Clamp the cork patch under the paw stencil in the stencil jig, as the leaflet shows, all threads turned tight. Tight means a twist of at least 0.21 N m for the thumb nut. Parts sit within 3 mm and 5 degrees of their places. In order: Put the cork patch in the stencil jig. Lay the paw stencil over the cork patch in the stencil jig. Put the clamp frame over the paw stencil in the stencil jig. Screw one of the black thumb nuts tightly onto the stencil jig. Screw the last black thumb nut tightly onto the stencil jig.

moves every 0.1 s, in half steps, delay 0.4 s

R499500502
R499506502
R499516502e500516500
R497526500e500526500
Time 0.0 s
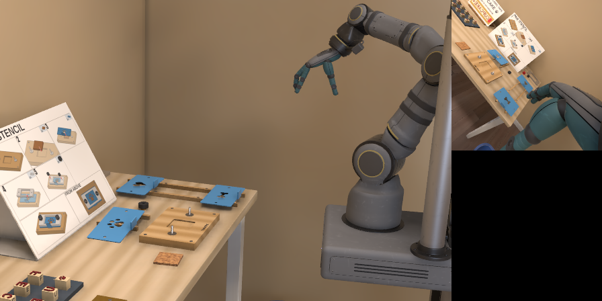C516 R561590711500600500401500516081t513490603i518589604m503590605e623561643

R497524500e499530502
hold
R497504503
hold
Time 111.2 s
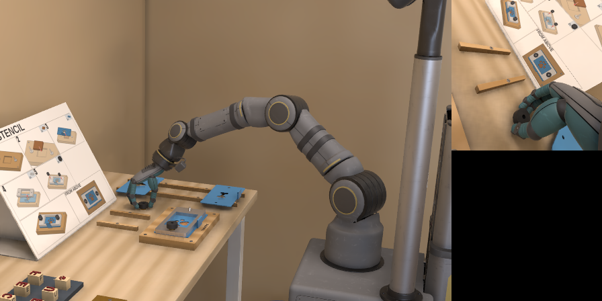C516 R449670704501600500401501490023t513521605i520557606m506557606e539597674

R500466500t501518494
R500446500t501519494
R500432500i498490497m500489496
R500424500
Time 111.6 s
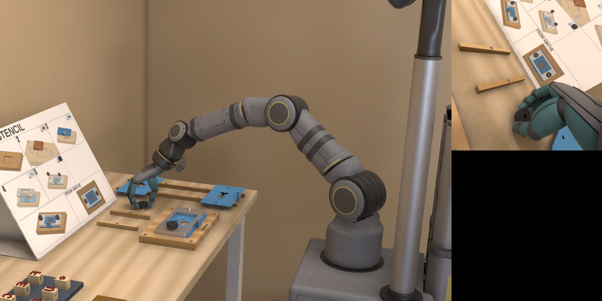C516 R449669704501600500401501489020t513524604i520556605m505557605e539597673

R502432501
R502446501
R500466500
R500484500
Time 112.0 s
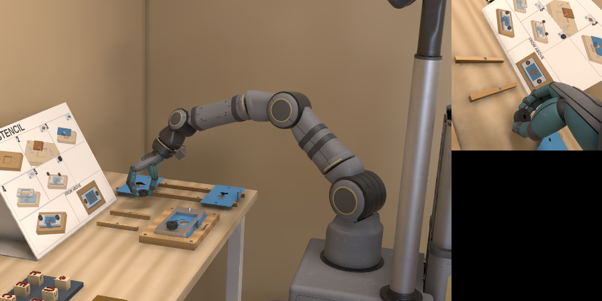C516 R449658704501600500401501489020t512523605i520555605m505557605e541594671

hold
hold
R510498495500482500500
R522498487500462500500
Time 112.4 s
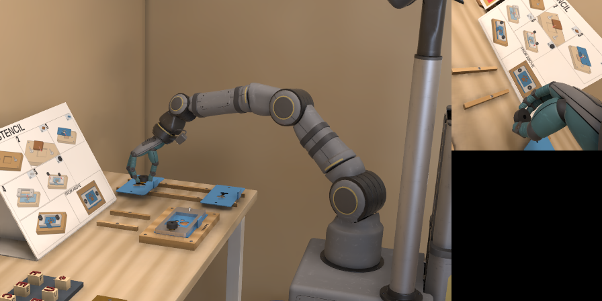C516 R449650704501600500401501490020t512523605i520555605m505557605e541592670

R540500479500434500500
R553500469500416500500
R561500463498402499500t503522492
R564500463497396500500t503525491i498489497m499487495
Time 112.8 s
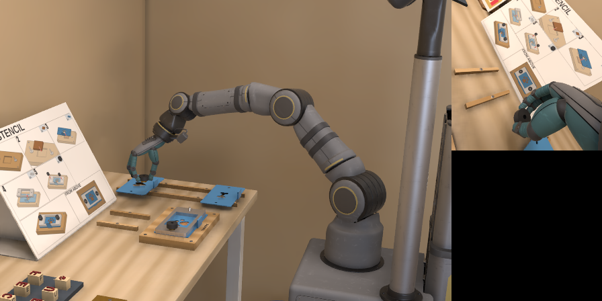C516 R450650703501600500401501484020t512523605i520555605m505557605e542592671

R565500461498394499500t503527489i498487496m499486494
R567500463498392499500t503528489m499485494
R568500461498392499500
R567502463498392499500
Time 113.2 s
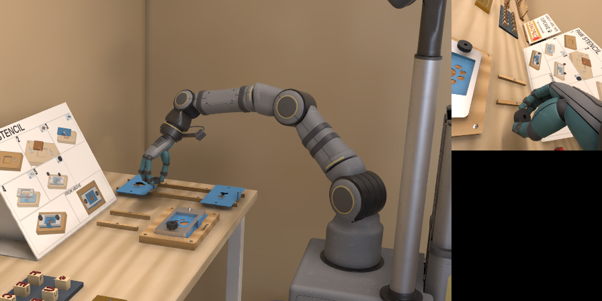C516 R461650696501600500428501430020t512523604i520555605m505557605e544596677

R561504463498392499500
R553508466501394498500
R539518476501396498500
R524526484501402498500
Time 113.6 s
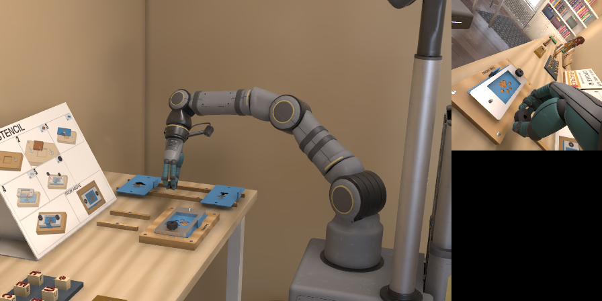C516 R473650690500600500488500401019t513524604i520555605m504557605e541599678

R512530492500414497500
R504528498500430497500
R503522500500448497500t502524491i498488496m501487495
R500516500500464500500t501519493i499491497m501489496
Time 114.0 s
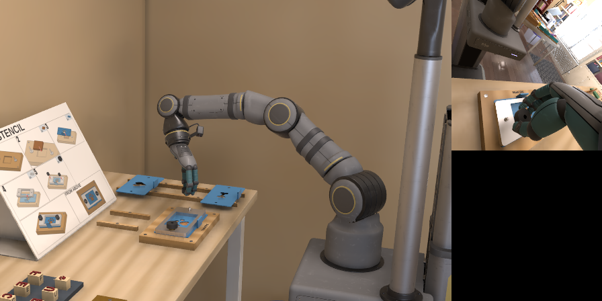C516 R481653685499600501551501414019t513524604i520555605m504557605e537602675

R500508500500480500500
hold
Rt502520493
hold
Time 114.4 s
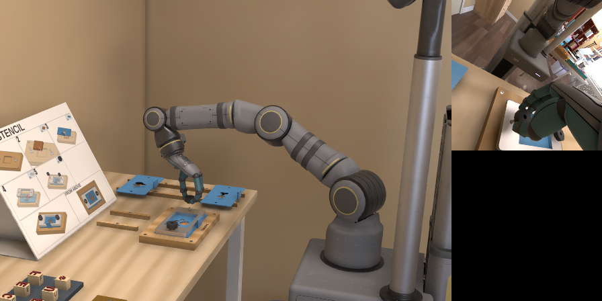C516 R481658684500600500578500438020t512524604i520555605m505557605e532605673

hold
R502504501
R502510501
R500514503
R500514503
R500512503
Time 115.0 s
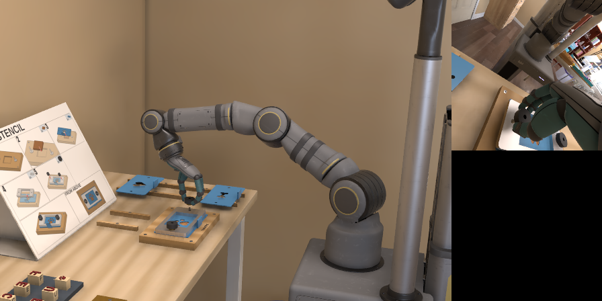C516 R481658684500600500581500441020t512523604i521555605m505557605e532606673

R500510500
R500508500
hold
Rt503522492i497490497m500487495
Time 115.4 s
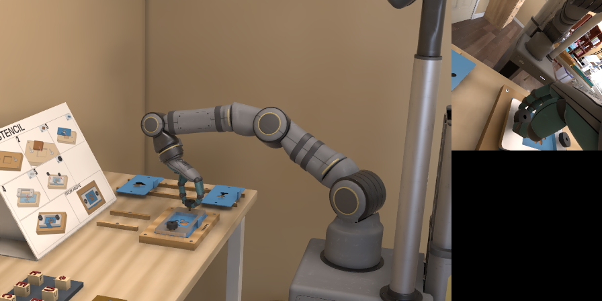C516 R481660685500600500581500441020t512523604i521555605m505557605e532606673

Rt504525490i497488496m500486494
Rt504528489i497487496m499485494
R499502502502502501500
R500502500502522501500
R500502500500546500500t503527489
R502502501500580500500
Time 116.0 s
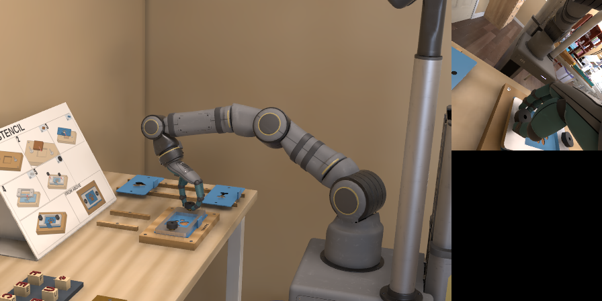C516 R481661685500600500581500441020t512524604i520555605m506557605e532606673

R503502500500606500500
R501502498500622500500
R501502498499628502500
R501502498499630502500
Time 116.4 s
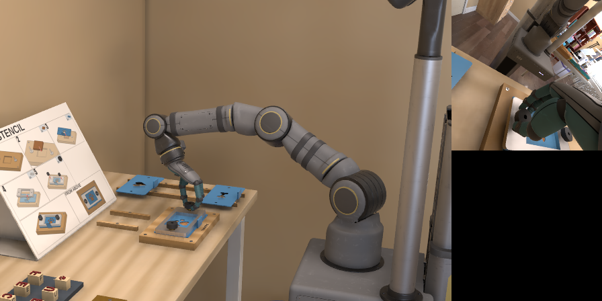C516 R482662685500600501573501432019t513524604i519555605m504557605e533605674

R500502497500632500500
R500502497498632499500
R500502497500632500500
R500502497500630500500
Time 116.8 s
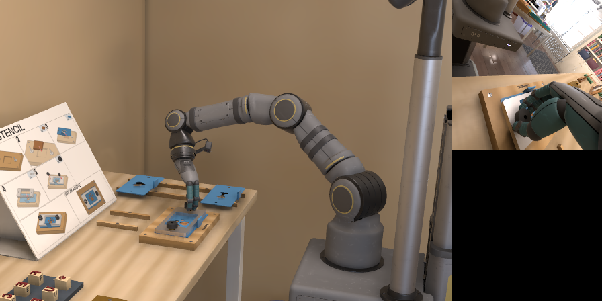C516 R482662684501600501512501401019t513524604i519555605m504557605e544596678

R498502499500630500500
R498502499500628500500
R498502499500624500500
R500502500500604500500
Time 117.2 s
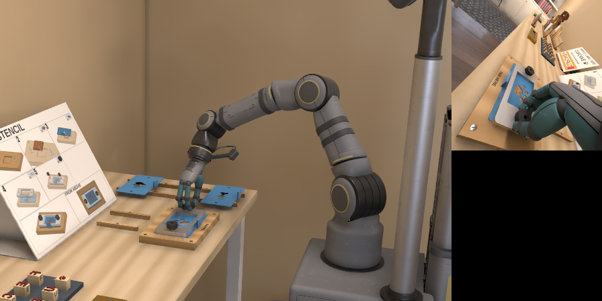C516 R482662684501600500428501431019t513524604i519555605m504556605e560580667

R500502500500582500500
R500502500500566500500t502526489m501485493
R500502500500560500500e492496461
R500502500500560500500
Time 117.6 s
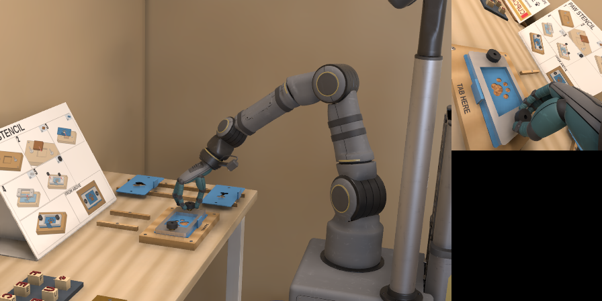C516 R481662683501600499400501502019t513524604i519555605m504557605e566573652

R498502499500562500500
R500502500501566498500e479504463
R499502502501566498500
R499500502501580498500
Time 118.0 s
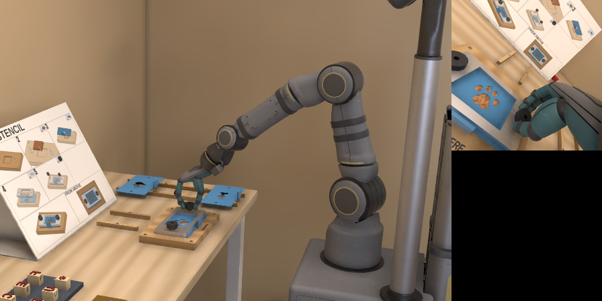C516 R481662683500600499408500539019t512524604i520555605m506557605e565572647

R497500503501602498500
R499500504501620498500
R499500504501628498500t506526489
R499500504501628498500
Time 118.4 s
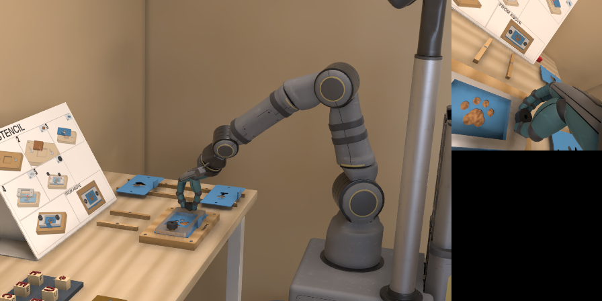C516 R481662683499600499434501575019t509525604i520555605m507558605e561573639

R499500504501628498500
R500500503501628498500
R500500503500628500500t506527489m498484494
R500500503500628500500
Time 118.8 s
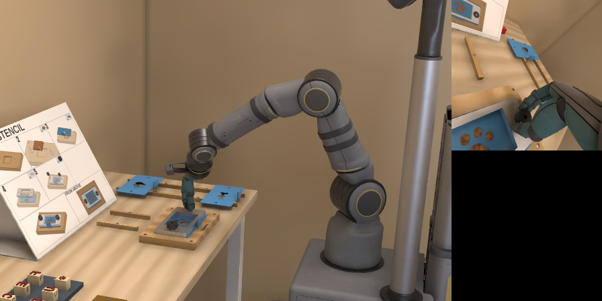C516 R480662684499600499502501600020t511524604i520555605m507557605e546580633

R502500504500628500500
R503500503498616499500
R502500501497600500500
R502500501499578502500
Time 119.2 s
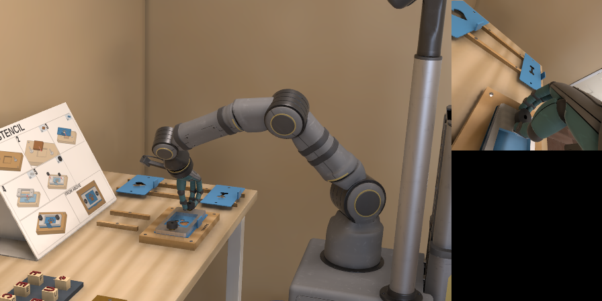C516 R480662684499600501574500567019t511524604i520555605m507557605e530593635

R502500501500558500500
R500500503500536500500
R499498502
Rt505524491i499488496m498486494
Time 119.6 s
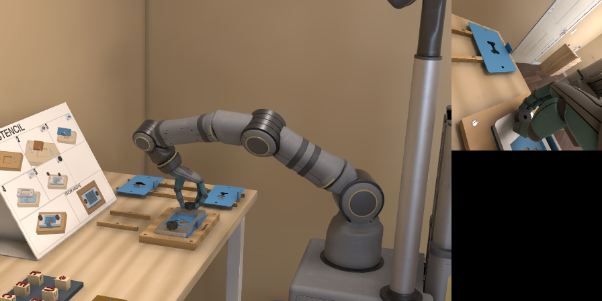C516 R481662684500600501600500502020t512524604i519555605m506557605e522604645

Rt506527489i499486495m498484493
R499500502500500500500
Rt503526489
hold
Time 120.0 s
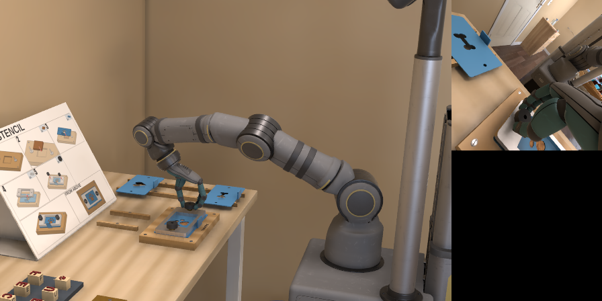C516 R481662685500600501598500481020t512524604i519555605m506557605e522606647

Rt502525490i497488495m501485494
Rt501512496i498494498m501493497
Rt500499500i501500500m499500500
Rt500499500i501501500m499501500
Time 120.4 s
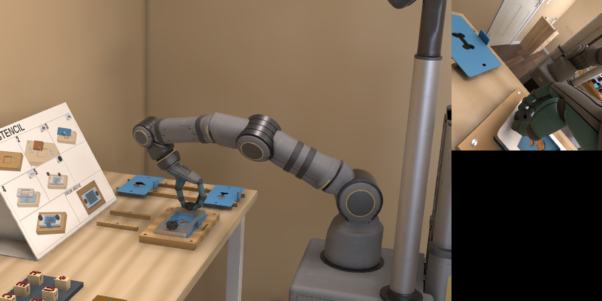C516 R481662684500600501598500480018t515524604i521555605m504557605e522606648

Rt500499500i500501500m499501500
Rt501498500i500502500m500502500
Rt501497500i500503500m500503500
Rt500492500i499508500m501508500
Rt498493500i499506500m502506500
Rm502503500
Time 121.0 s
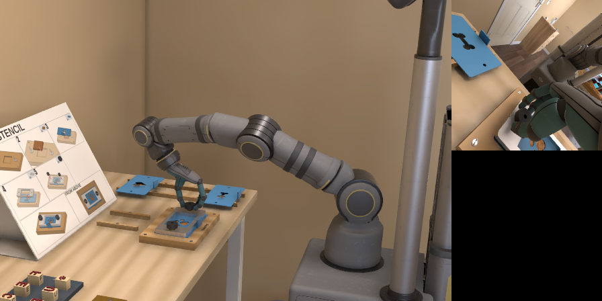C516 R481662685500600501598500481023t514522604i521557605m503559605e522606648

Rm501499500
R501494498500490500500
R504486495500474500500
R504480493500452500500
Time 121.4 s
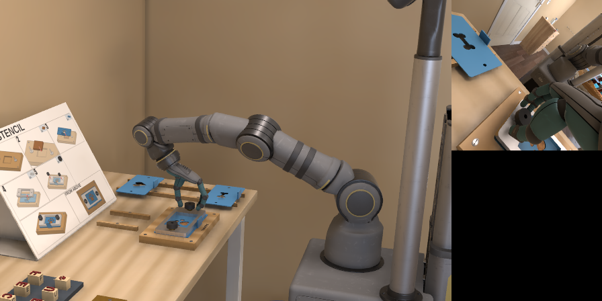C516 R481662685500600501598500481037t514515604i520564605m505566605e522606648

R504480495500432500500
R503486500500410500500
R502492501500390500500
R500496503500376500500
